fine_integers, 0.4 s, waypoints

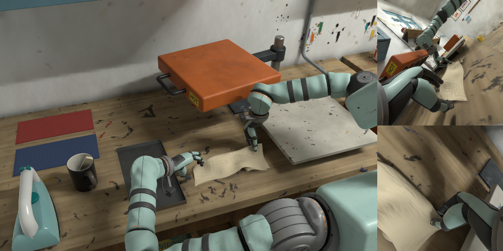R 531 61 23, -53 0 -85, 85 0 -53, 1, tips 14 29 105, 18 42 106, 3 43 106. L 481 294 36, 18 -47 -86, -35 79 -50, 44, tips 13 -11 105, 18 -68 106, 3 -68 105. Camera -271 556 832, 75 -24 -61, -32 -95 -1
53114,6093,2257,-19061,-19060,5500,126,1376,2863,10482,1793,4240,10557,345,4259,10569,48141,29398,3563,-6086,28880,-7873,4393,1284,-1138,10469,1786,-6794,10566,332,-6789,10531

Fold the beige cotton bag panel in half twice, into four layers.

53091,6083,2266,-19065,-19060,5503,0,1315,3125,10405,1767,4029,10485,351,4164,10523,47678,27842,4136,-8117,29511,-4370,5030,1292,-803,10462,1783,-7100,10556,336,-7093,10521
